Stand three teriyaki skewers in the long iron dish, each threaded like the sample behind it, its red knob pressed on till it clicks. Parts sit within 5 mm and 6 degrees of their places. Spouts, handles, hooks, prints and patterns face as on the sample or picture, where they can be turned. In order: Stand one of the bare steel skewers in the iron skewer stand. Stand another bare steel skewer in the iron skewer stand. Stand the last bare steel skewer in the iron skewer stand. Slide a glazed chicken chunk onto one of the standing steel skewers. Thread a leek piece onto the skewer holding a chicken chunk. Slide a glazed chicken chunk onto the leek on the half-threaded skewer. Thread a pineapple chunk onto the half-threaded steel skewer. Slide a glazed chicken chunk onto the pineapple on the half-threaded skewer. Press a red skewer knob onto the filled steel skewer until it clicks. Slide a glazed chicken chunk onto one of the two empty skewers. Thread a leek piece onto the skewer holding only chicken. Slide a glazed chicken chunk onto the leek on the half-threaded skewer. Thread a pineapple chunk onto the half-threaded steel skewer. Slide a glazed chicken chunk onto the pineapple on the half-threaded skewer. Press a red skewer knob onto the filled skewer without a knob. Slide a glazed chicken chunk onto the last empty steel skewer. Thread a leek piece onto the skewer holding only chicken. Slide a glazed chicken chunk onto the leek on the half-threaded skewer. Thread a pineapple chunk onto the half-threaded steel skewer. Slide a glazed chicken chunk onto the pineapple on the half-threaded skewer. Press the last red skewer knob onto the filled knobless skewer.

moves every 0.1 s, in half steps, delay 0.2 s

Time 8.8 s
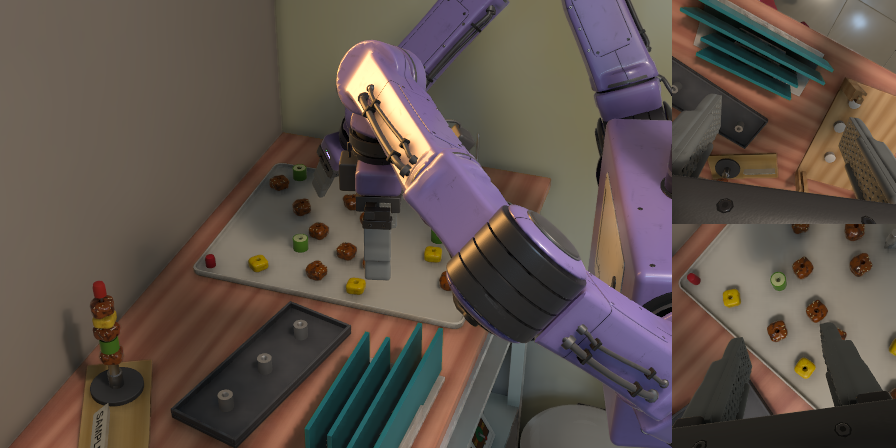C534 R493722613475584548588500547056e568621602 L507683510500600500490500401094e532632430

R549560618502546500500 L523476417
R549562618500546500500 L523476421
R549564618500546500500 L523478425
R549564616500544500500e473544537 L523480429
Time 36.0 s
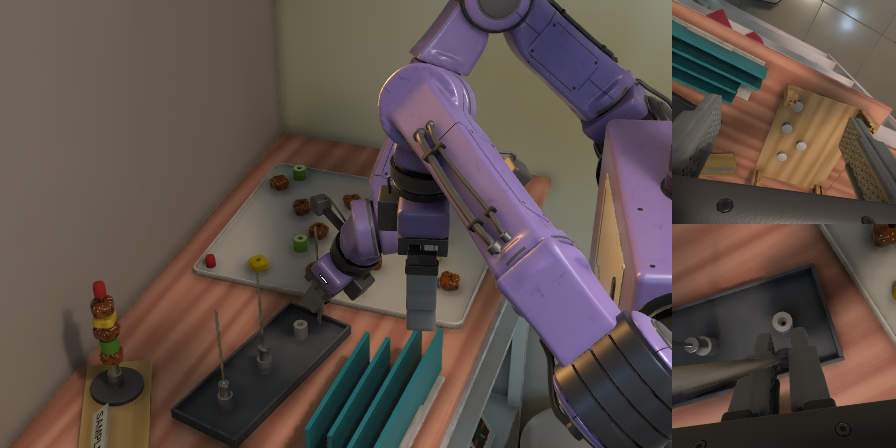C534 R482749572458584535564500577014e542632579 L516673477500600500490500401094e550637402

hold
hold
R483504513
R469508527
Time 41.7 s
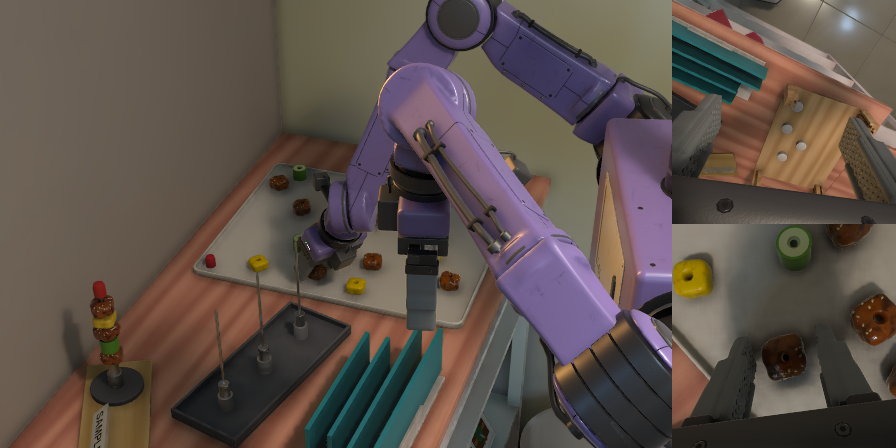C534 R481766618470584545583500555034e537646598 L516673477500600500490500401094e550637402

R500496500
R500482500500498500497
R498464498e520474505
R495436486500494500500e532458501
R489416472500490500500e542444498
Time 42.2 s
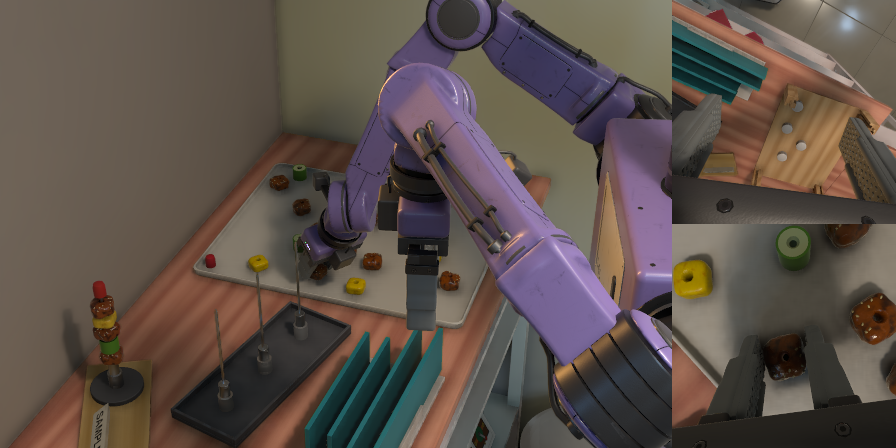C534 R481766618470584545583500555034e537646598 L516673477500600500490500401094e550637402

R480398449500484500500e547438488
R473394431500482500500e545440484
R467392417502480500500e543446482
R466396411502480498500
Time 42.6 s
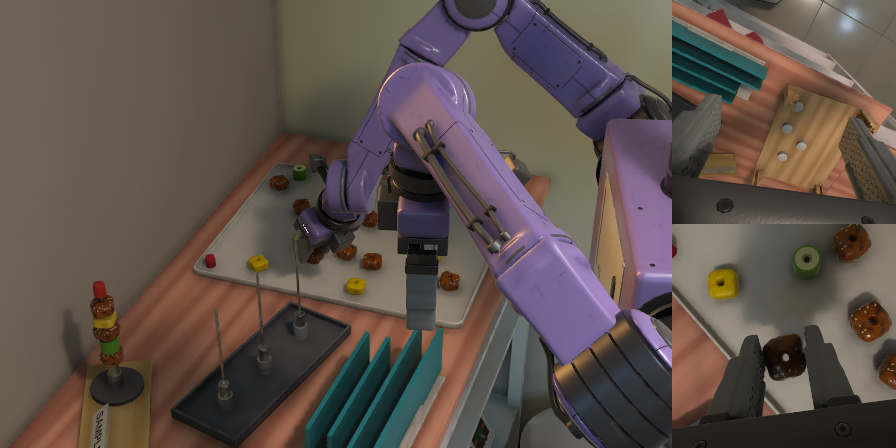C534 R480754614468584544581500559034e543638597 L516673477500600500490500401094e550637402

R464398406500480498500
R462402404500480500500
R460406400500480500500
R458412394500480500500
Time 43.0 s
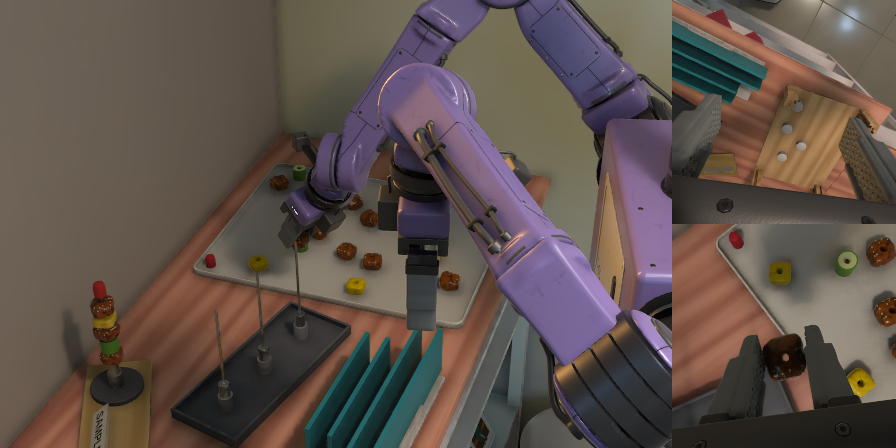C534 R474738601463584541574500568034e549630594 L516673477500600500490500401094e550637402

R454422386500480500500e499492474
R451434380498480500500
R449452376498480500500
R449468372500480500500
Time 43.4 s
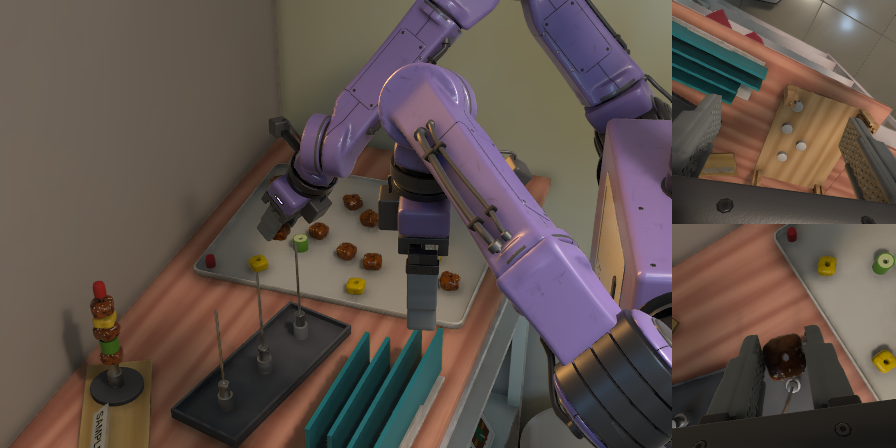C534 R468723584459584536566500575034e552626590 L516673477500600500490500401094e550637402

R449484368500480500500
R447496366500480500500
R449506368498480500500
R453512378498482500500e454542442
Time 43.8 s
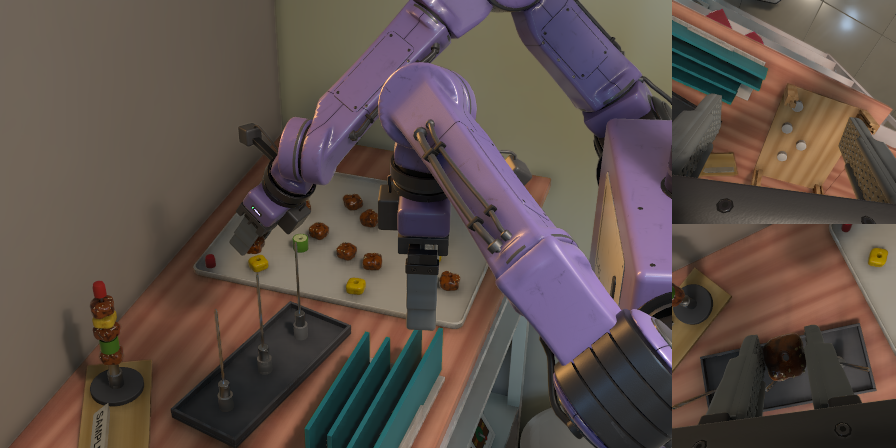C534 R459717562455584531556499583034e545629580 L516673477500600500490500401094e550637402

R460512398498484502500e462540452
R469510423500488502500
R482506451500492502500
hold
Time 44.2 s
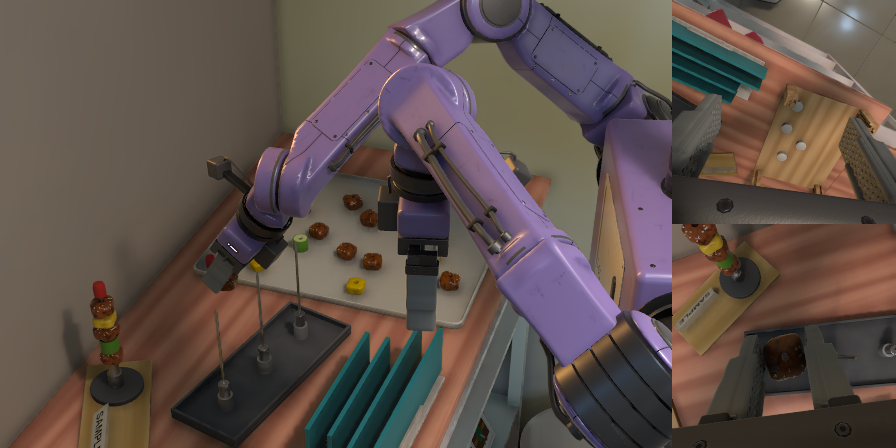C534 R452718545453584527549499587034e540634573 L516673477500600500490500401094e550637402

hold
hold
hold
hold
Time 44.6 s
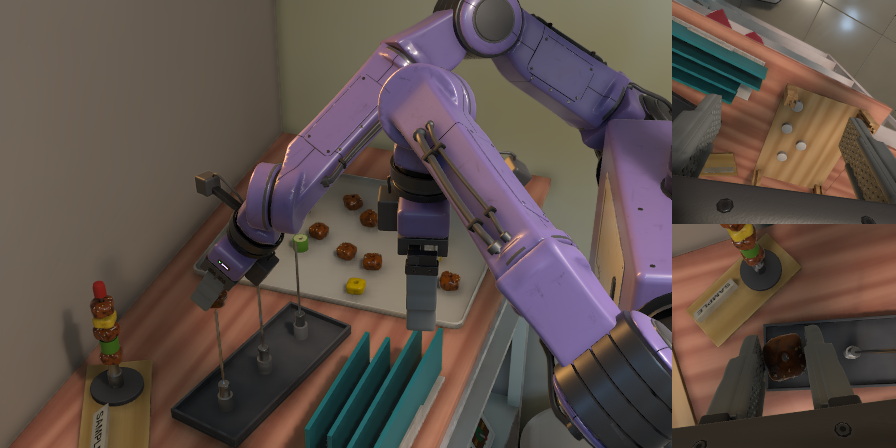C534 R450719539452584525546500589034e538637569 L516673477500600500490500401094e550637402

R500508502
R500518502
R500528502
R500536502
R500552500
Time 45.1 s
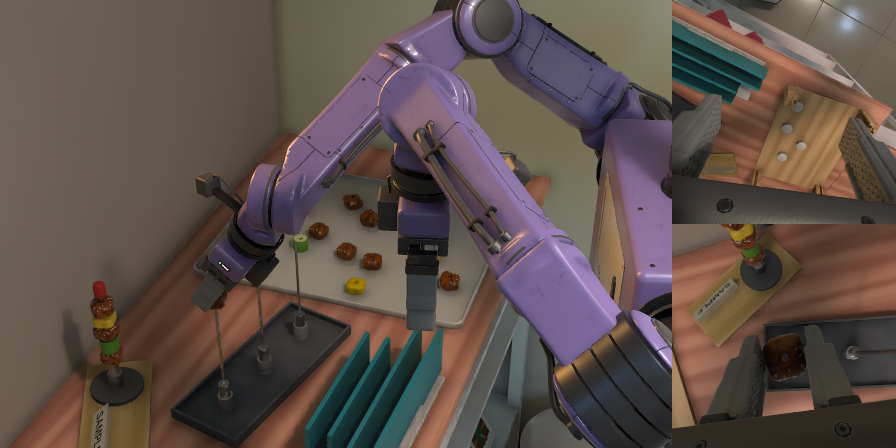C534 R450720539452584525546500589034e537637569 L516673477500600500490500401094e550637402

R500570500
R502598500
R500618500e467554479
R500628500
